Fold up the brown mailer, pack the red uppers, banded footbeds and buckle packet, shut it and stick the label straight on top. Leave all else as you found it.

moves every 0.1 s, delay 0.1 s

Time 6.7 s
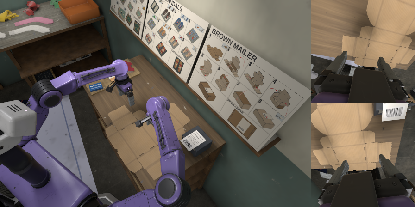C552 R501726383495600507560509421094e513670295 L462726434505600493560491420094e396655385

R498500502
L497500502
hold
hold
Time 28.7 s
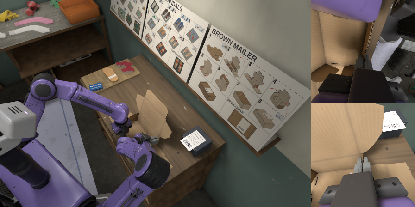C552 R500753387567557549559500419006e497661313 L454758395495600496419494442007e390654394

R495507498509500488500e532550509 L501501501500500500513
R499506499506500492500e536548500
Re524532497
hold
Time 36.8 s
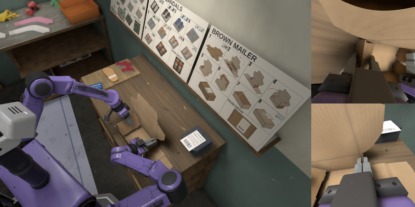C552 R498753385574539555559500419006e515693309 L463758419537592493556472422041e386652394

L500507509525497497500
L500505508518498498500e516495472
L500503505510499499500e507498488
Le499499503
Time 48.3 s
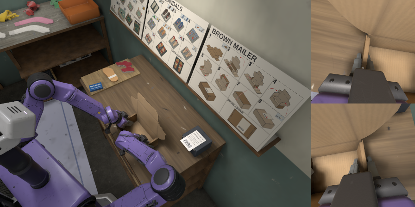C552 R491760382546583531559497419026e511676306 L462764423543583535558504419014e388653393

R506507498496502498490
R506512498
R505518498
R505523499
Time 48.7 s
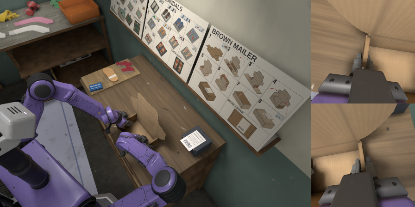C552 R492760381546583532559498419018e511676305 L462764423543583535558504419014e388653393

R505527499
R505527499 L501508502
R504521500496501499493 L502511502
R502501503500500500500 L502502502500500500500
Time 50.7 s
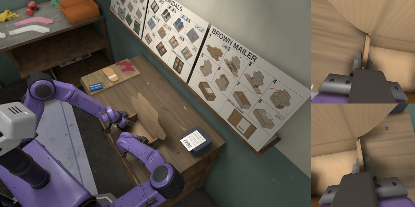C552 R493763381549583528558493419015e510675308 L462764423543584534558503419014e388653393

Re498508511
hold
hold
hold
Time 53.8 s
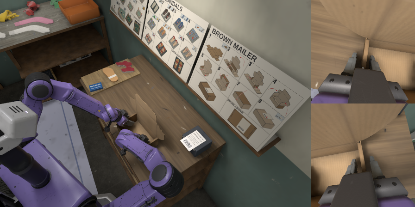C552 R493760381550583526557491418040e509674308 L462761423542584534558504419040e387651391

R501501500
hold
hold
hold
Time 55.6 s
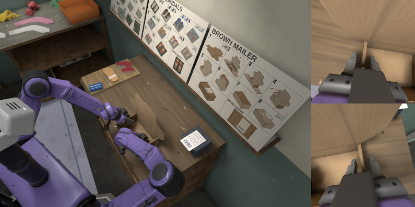C552 R492755380550583526557491418040e509670307 L462755423543583535558504419040e387646390

R500467500e499469499 L500466500e497469499
R500469500e500471499 L500469500e499471499
R500472500e500472500 L500472500e500472500
R500472500e500472500 L500473500e500472500
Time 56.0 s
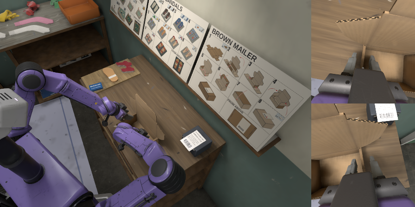C552 R492744380550583526557491418040e509660307 L462745423543583535558504419040e386636390

R500472500e500472501 L500472500e500472500
R499472500e500472501 L500472500e500472500
R499472500e500472501 L500471500e500472500
R500472500e500472501 L500472500e500472500
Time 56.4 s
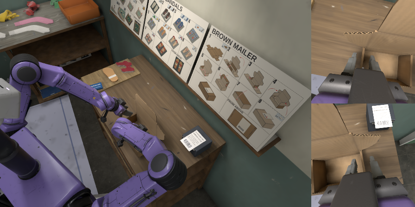C552 R492735381550583526557491418040e509651307 L462736423543583535558504419040e386627390

R500473500e500472501 L500473500e501472500
R500472500e500472500 L500473500e501472500
R500472500e500472500 L500472500e500472500
R500472500e500472500 L500472500e500472500
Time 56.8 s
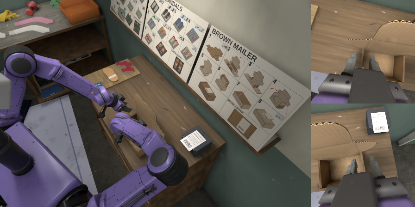C552 R492726381550583526557491418040e509642307 L462727423543584535558504419040e386618390

R500472500e500472500 L500472500e500472500
R500474500e500473501 L500474500e502473500
R500480500e501477503 L500480500e504476501
R500487500e501484503 L500487500e504484501
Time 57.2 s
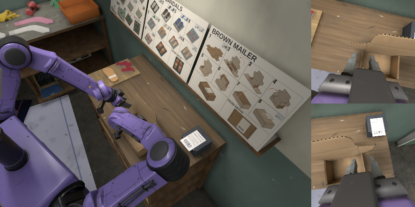C552 R492716381550583526557491418040e509630307 L462717423543583535558504419040e386607390

hold
hold
hold
hold
B500500501
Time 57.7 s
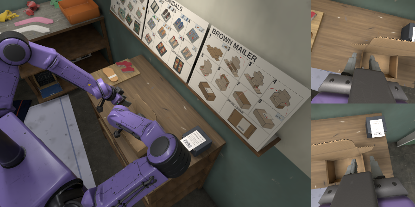C552 R492715381550583526557491418040e509629308 L462716423543584535558504419040e387605390

B500500507
B500500515
B500500525
L498500501 B500500533
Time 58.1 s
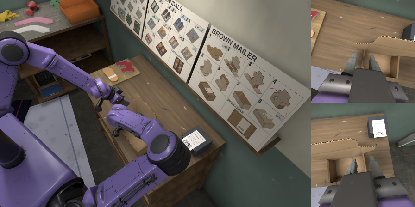C552 R491715383549583527559491420040e509628310 L459715425542584536560504420040e385605390

B500500542
R499500501 L498499501 B500500549
B500500556
R499500501 B500500562
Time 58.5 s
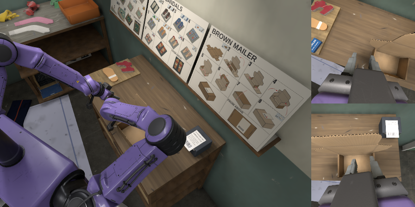C552 R480715395545583533569491428040e507628323 L443715433537584541570504428040e376605389

L499500500 B500500568
B500500573
R498499500 B500500577
L499500500 B500500581
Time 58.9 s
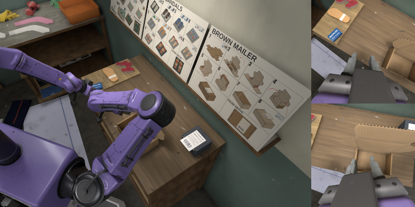C552 R457715413537583542583491445040e499629351 L413715441527584548584504446040e355605382

B500500584
B500500586
B500500587
B500500588
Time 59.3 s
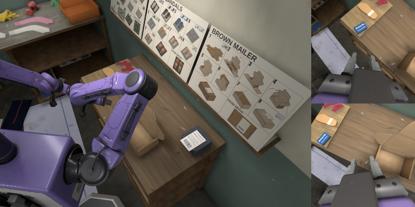C552 R432715424527583549593491464040e488628369 L383715442516584553594504465040e341605374

L499499499500499500500 B500500588
B500500587
B500500584
B500500581
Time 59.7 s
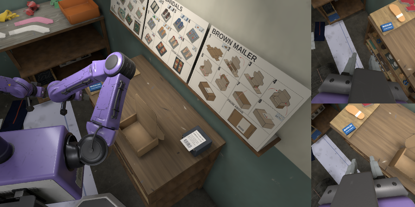C552 R401715430514583554599491488040e469628391 L348715436502584555599504490040e325605360

L501500500 B500500577
B500500572
R501500500 B500500566
B500500561
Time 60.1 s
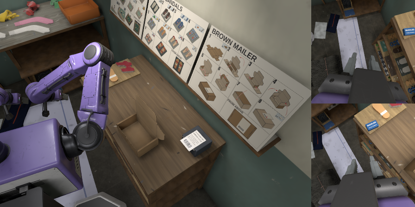C552 R373715429502583556599491510040e447628406 L321715423491584554599504512040e315605343

B500500555
L501499500 B500500547
R501500500 B500500539
B500500531
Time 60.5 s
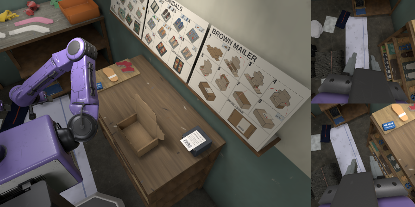C552 R353715424493583556596491526040e427628415 L302715410482584552596504528040e308605328

L501500501 B500500523
L501500501500501500500 B500500514
R502500500 L502500501 B501500506
B506500501
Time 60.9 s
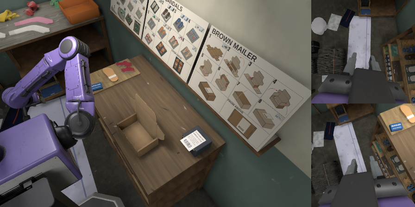C552 R347715423491583555595491530040e422628416 L298715406480584551595504532040e307605325

L501500501 B516500500
B528500500
B539500500
B549500500
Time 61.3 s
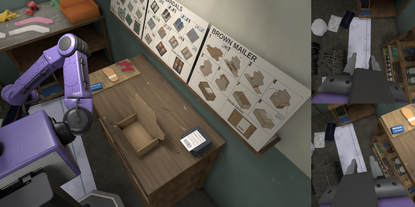C552 R344714428490583556595491530040e419628422 L294715412480583552595504531040e304605329

B558500500
B564500500
B568500500
B569500501
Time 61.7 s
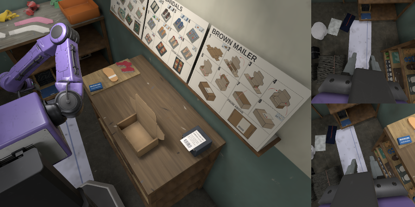C552 R328715452490583555595491530040e402628446 L278715436480583551595504531040e287605354

R499500501 B569500501
B567500501
B562500501
B555500500
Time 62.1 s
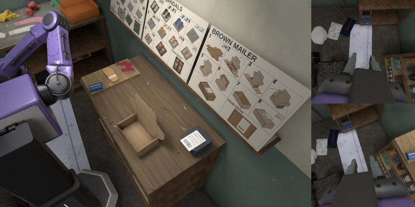C552 R314715473490583555595491531040e390628464 L264716456480584551595504532040e276605372

B546500500
B536500500
B524500500
R502498497 B512500500
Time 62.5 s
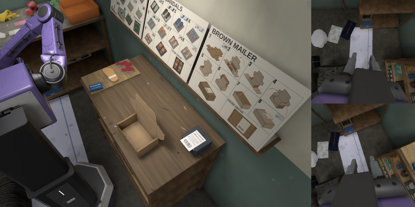C552 R303715489490583555595491531040e378628482 L253716472480584551595504532040e263605390

B504500498
B500500494
B499500487
B499500479
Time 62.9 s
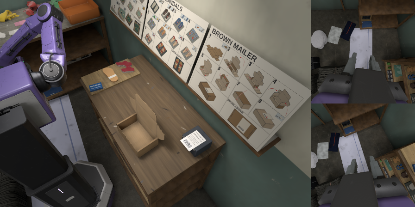C552 R304714489491583555595491530040e378628483 L254715473480583551595504531040e263605391

B500500472
B500500466
R501500500 L501500501 B500500461
B500500455
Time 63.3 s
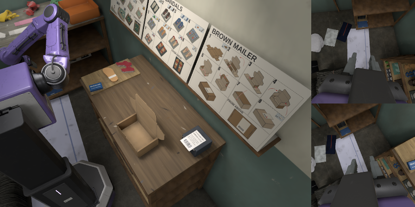C552 R316715493496583556597491520040e390628479 L265715482485584553598504521040e266605399

R502499499 B500500449
L501500500 B500500444
B500500439
B500500434
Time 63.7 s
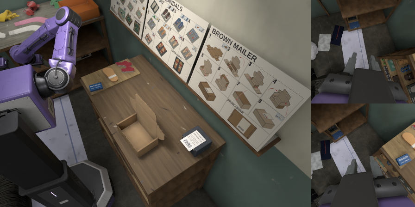C552 R336715496505583556599491505040e407628471 L284715493494584555600504506040e271605412

R501500500 B500500429
L501499499 B500500426
B500500422
R501500500500501500500 B500500419
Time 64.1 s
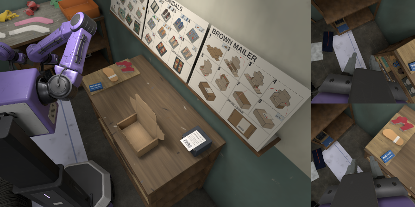C552 R359715496515583554599491487040e422628460 L307715503504584555599504488040e279605423

L501500500 B500500416
B500500414
B500500412
B500500411
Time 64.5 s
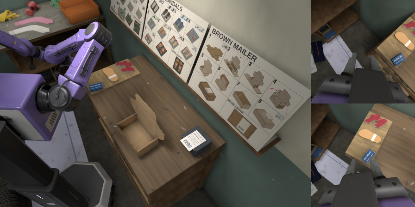C552 R390715490528583548592491463040e441628440 L341715509517584552593504464040e294605438

B500500410
B500500409
B500500409
B500500410
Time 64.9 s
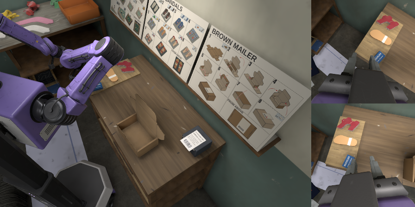C552 R422715472541583538578491438040e459628407 L381716505531584545579504439040e318605451

B500500412
B500500414
B500500416
B500500418
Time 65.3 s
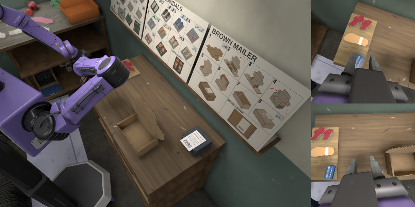C552 R443715453548583529562491422040e464628385 L410715494540584537564504423040e334605455

B500500421
B500500424
R499500500 B500500428
B500500433
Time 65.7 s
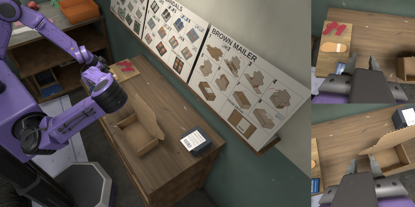C552 R459715430553583517543491410040e464628358 L436715477547584528545504411040e354605456

B500500438
L499499501 B500500443
B500500448
B500500454
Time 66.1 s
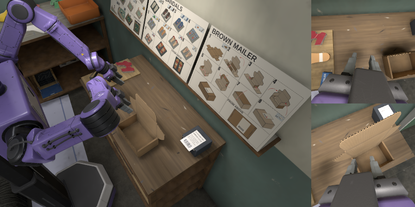C552 R468715410555583508527491404040e460628338 L453715460552584519529504404040e369605453

R500499501 B500500459
L499500501 B500500466
B500500472
R499500501 B500500479
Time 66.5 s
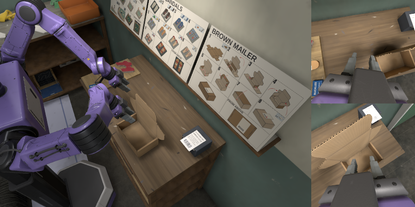C552 R472715396556583502516491402040e455628324 L462715448553584513518504402040e379605450

B500500485
R499500502500499500500 L499500501 B500500491
hold
hold
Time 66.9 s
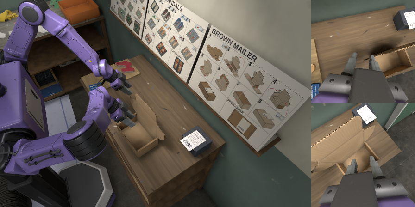C552 R472715391556583500513491401040e453628319 L465715443554584511514504401040e383605448

R500500500
hold
hold
R512505482498495506500 L493507521499500504500
R525511465497490513497e503521445 L487513543499500508503e493511544
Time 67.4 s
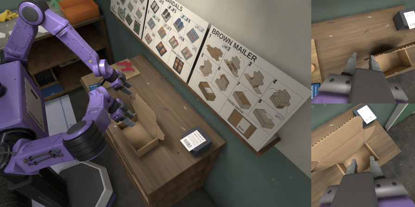C552 R472715391556583500513491401040e453628319 L465715443554584511514504401040e383605448

R536516449496486518500e500530426 L482519562498500511500e486521569
R540517444496484520497e495533427 L480522567498500512500e479530580
R540517443495483521500e490531438 L478523569497500513500e475536576
R539516443495483521500e489528451 L477522569497501513503e473539567
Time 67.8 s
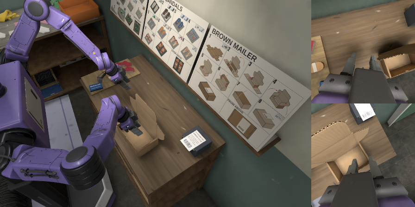C552 R482719378541591503527490404036e453636300 L461720459546588509514503401043e379610466

R538516442495483521500e490525464 L476522569497501513500e473539556
R539516442495483520496e493521476 L477521569498501513500e476538546
R539516441495483520500e497518487 L477522569498501513500e479537537
R537515444495484519500e502515497 L478521569498500513504e484536530
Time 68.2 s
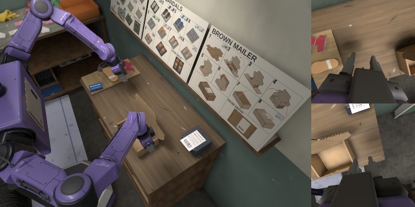C552 R494724360518598503547494412032e450644286 L453727482533594506513502401046e371623486

R526510460497489514500e503511501 L476523574498500514500e489537524
R514505478 L475524579498500515500e495538519
L473524582498500515500
R501499499499499500497 L474523580497500514504
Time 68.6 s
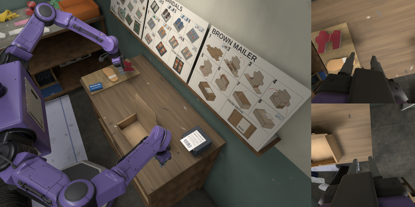C552 R504728345500600501559501419032e450649285 L446734505517598503512501401050e366635495

R500500500499500500497 L477519568498500512500
L483515552498500510500
R500501500500500500500 L490509532
R500500499
